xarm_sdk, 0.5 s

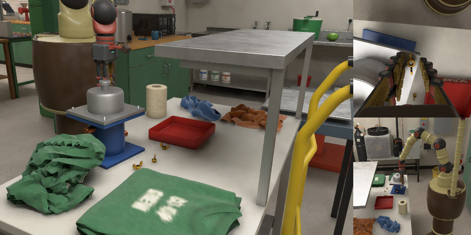R 497 -250 181, -1 1 -100, -28 96 1, 29. Camera 1329 -1020 483, -54 78 -33, 82 57 3
arm.set_servo_cartesian([497.0, -249.7, 181.1, 179.3, -0.5, -164.0])
arm.set_gripper_position(186)

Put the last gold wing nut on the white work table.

arm.set_servo_cartesian([497.6, -249.8, 182.0, 179.8, -0.1, -164.0])
arm.set_gripper_position(0)
